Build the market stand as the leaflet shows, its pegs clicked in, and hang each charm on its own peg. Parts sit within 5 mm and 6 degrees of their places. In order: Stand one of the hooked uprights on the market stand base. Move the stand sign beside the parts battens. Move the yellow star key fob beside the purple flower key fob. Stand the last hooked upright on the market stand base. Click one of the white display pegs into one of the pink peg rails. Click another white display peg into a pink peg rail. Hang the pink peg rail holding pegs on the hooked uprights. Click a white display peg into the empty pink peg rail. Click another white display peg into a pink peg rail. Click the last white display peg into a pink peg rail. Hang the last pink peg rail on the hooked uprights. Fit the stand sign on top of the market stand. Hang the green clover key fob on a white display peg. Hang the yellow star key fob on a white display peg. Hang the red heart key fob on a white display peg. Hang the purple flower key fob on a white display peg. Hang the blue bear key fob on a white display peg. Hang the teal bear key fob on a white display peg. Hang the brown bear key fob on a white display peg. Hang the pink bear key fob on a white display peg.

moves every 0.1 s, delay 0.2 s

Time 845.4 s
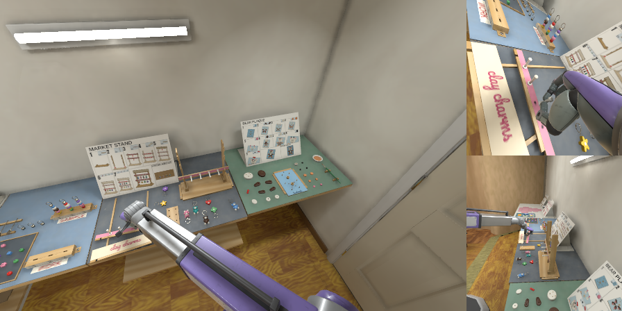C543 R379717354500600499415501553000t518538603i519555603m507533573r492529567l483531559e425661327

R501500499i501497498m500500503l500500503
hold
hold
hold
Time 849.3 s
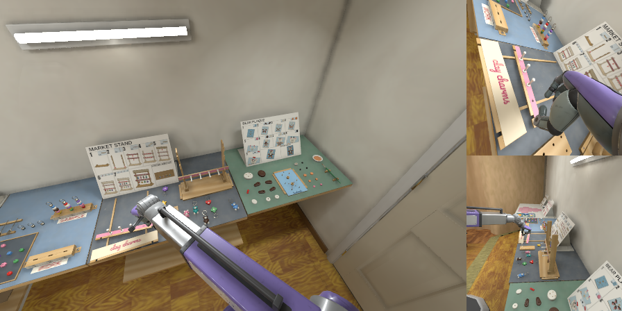C543 R399707354501600499415502553004t517531604i518565605m506535585r492532578l482532569e444651325

R540515500501500500500
R527512500
R516509500501500500500
R507504500
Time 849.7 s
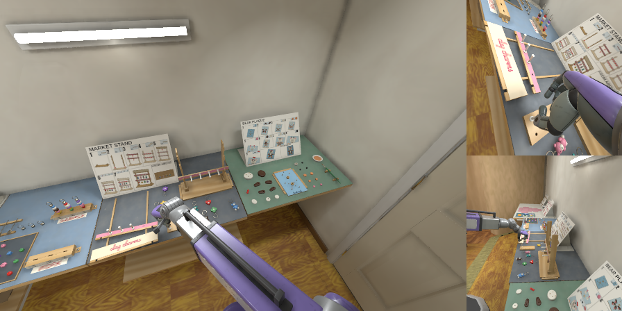C543 R419711354500600499415500553005t517531604i518564605m506536586r492532578l482532570e462654324

hold
hold
hold
hold
hold
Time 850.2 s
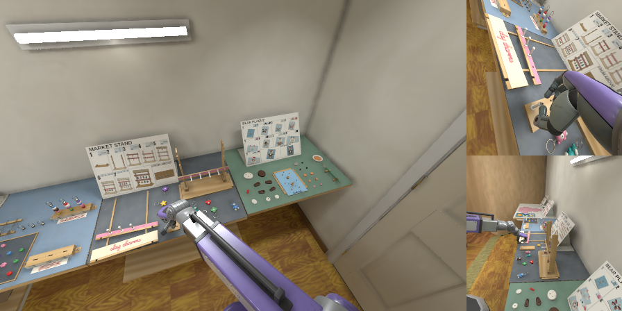C543 R423713355500600500415500553005t517531604i518564605m506536586r492532578l482532570e466656324

hold
R501505499
R501510499
R501516499
R500518499
R500517499
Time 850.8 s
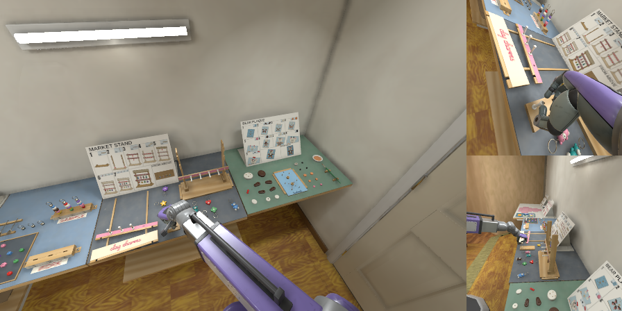C543 R423716355500600500415500553005t517531604i518564605m506536586r492532578l482532570e466658324

R501513499
R501507498
hold
hold
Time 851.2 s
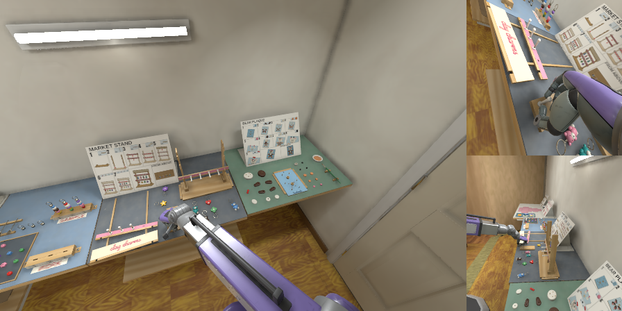C543 R423722355500600500415500553005t517531604i518564605m506536586r492532578l482532570e466663324

hold
Rt500503500i500497499
Rt501505500i501495499
hold
Rt500503500i501495499
Ri501496499
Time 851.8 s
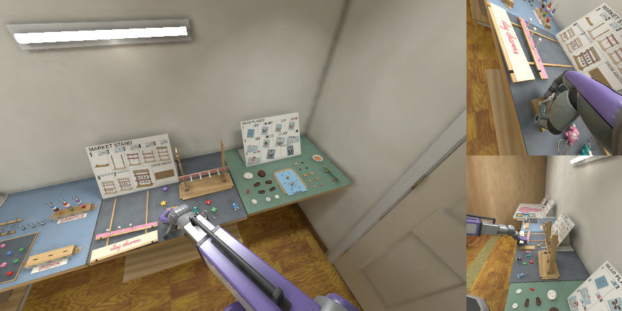C543 R423722354500600500415500553000t518534604i519561604m506536586r492532578l482532570e466664324

Rt500502500i501496499
Rt500503500i500496499
Rt500503500i500496499
Rt500500499i500499499
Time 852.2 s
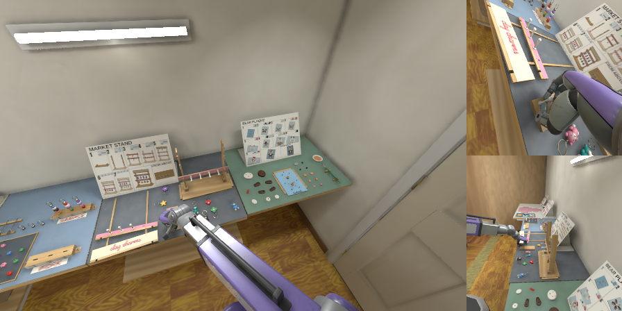C543 R423722354500600500415500553000t518537604i520556603m506536586r492532578l482532570e466664324

Rt501502498i501497498m500499498r500499497l500500499
Rt501505497i501495497m500498496r500499496l501499496
Rt501506497m500498496r500499496l502499496
R501499499t500507497i501494497m500498496r500499496l502500496
